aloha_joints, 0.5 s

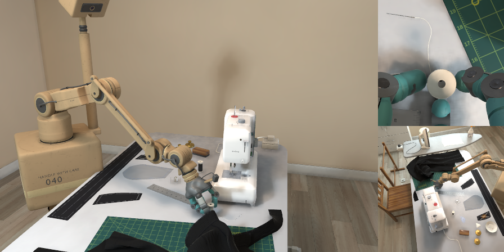R joints -29 75 129 0 57 120, 755 405 38, 48 26 -84, 5 -96 -27, 35, tips 0 -29 119, 24 14 118, -24 14 118. Torso joints 93. Camera 1688 -200 732, -83 47 -32, 49 87 -1
[-0.511, 1.306, 2.256, -0.007, 0.993, 2.101, 0.27, 0.000, -0.029, 0.119, 0.024, 0.014, 0.118, -0.024, 0.014, 0.118, 0.093]

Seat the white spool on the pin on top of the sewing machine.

[-0.512, 1.306, 2.255, -0.007, 0.994, 2.101, 0.13, 0.000, -0.017, 0.119, 0.015, 0.009, 0.122, -0.015, 0.009, 0.123, 0.093]
